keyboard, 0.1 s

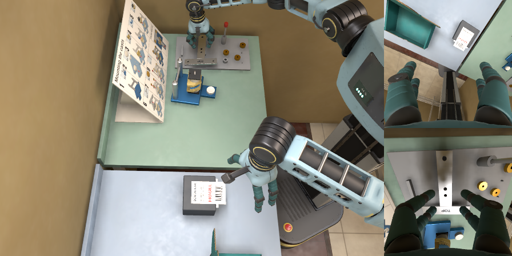R 62 1057 977, 15 99 0, 99 -15 -7, 46, tips 19 -31 131, 19 31 131, -19 31 131, -19 -31 131. L 158 754 260, 0 100 0, -43 0 90, 112, tips 19 66 131, 19 -66 131, -19 -66 131, -19 66 131. Camera 1139, 2 88 47, 100 -2 0

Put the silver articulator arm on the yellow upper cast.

R> d1 f13
